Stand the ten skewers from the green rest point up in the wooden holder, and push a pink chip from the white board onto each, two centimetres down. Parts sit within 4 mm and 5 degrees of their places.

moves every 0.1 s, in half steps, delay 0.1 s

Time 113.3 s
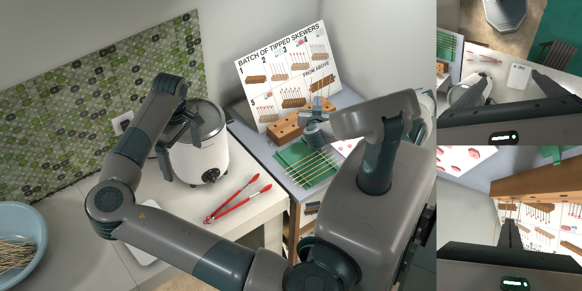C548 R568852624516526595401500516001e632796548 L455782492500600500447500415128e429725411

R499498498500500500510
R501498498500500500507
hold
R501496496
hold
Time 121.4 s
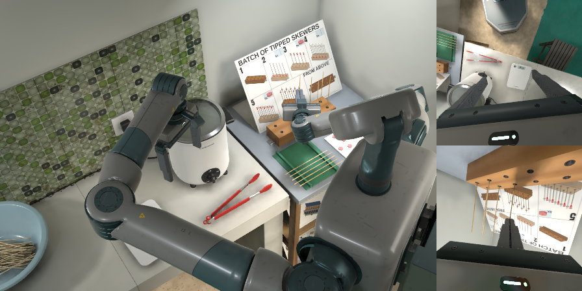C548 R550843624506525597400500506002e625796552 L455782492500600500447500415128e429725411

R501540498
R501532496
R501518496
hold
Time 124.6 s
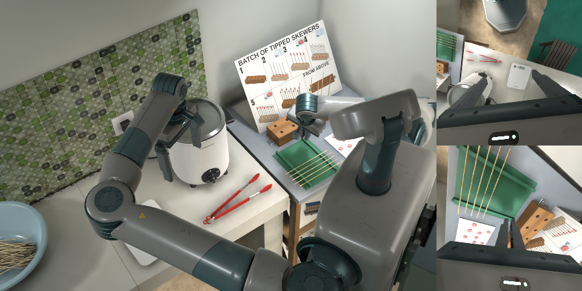C548 R553866586504594533424482562007e633801544 L455782492500600500447500415128e429725411

R507530426439532535500
R505526436448526531500
R505520451461520523500
R503514464473514516500
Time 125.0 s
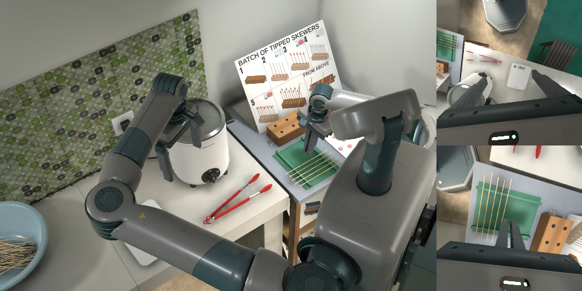C548 R554872573486599497441494580007e640804537 L455782492500600500447500415128e429725411

R502506479486508508500
R501502489493504504500
R501498496
hold
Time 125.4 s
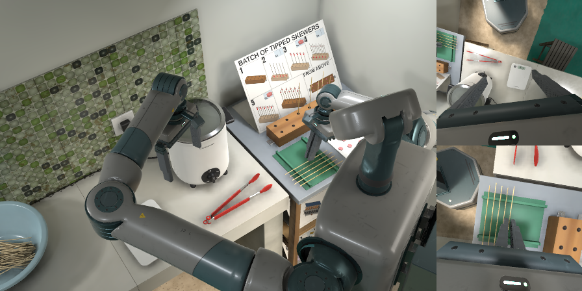C548 R554874569478597486446500584007e642806533 L455782492500600500447500415128e429725411

hold
R501504498
R499510498
R499518498
R499524498
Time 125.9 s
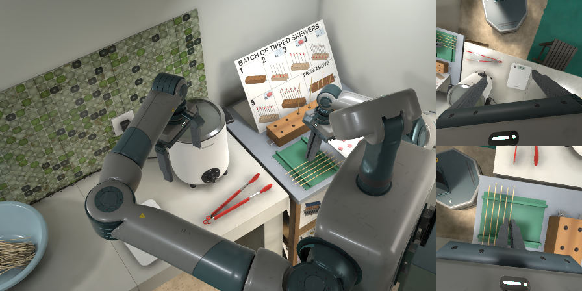C548 R554875569478596486446500584007e641807533 L455782492500600500447500415128e429725411

R500522500502500499500
R502516499
hold
R501502498
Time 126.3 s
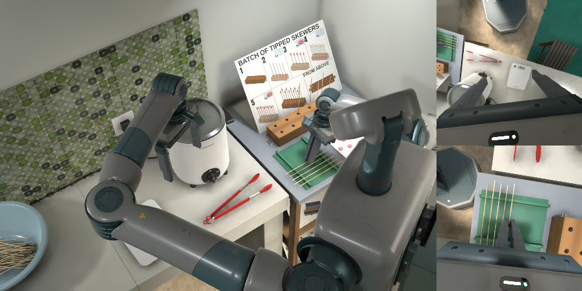C548 R554879569478597486446500584007e640808532 L455782492500600500447500415128e429725411

hold
R499498498500500500493
hold
hold
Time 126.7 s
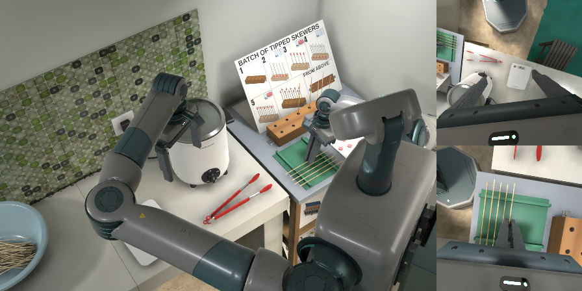C548 R554879569478597486446500584003e640809532 L455782492500600500447500415128e429725411

R501498498
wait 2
R501492498
R499484498
R501470504505496496500
R501458512512492492500
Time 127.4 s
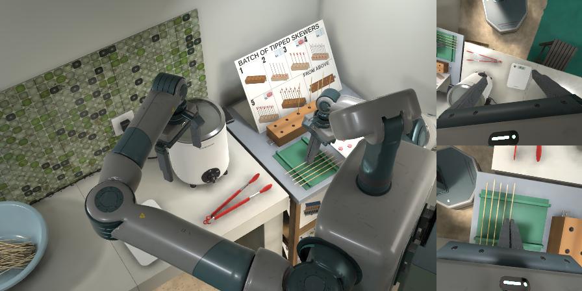C548 R554879569478597486446500584001e640808532 L455782492500600500447500415128e429725411

R501442527525486487500
R503434541536480480500
R503426555548474472500
R503424563556470468500
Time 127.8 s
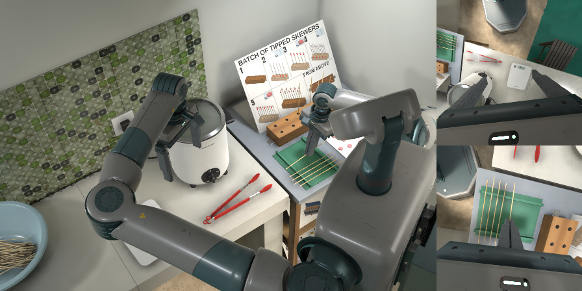C548 R554870573486599497440494580001e640803537 L455782492500600500447500415128e429725411

R504424567561468465500
R505426569563466464500
R505428571565466464500
R505428571565466464500
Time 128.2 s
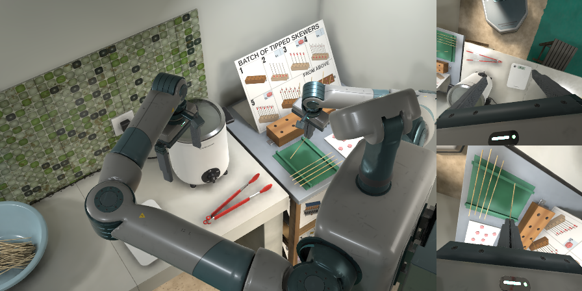C548 R555858585503595531424483562001e636795547 L455782492500600500447500415128e429725411

R505430571564466462500
R505432569562466462500
R505438569562466462500
R503446570563468464500e493486512
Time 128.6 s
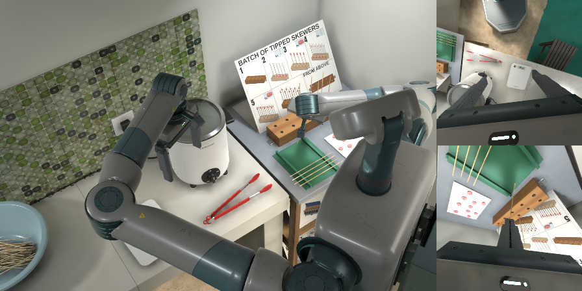C548 R556846598513574566409482537001e632791552 L455782492500600500447500415128e429725411

R502458568561470467500
R500472562558472470500
R499488550549476474500
R499498535536482482500
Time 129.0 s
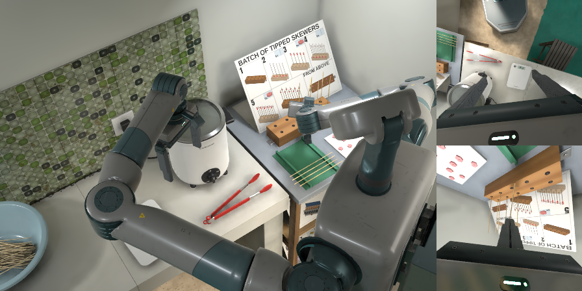C548 R556839610510543589401493515001e631789553 L455782492500600500447500415128e429725411

R500506521524490489500
R500506508513494494500
R501506502
hold
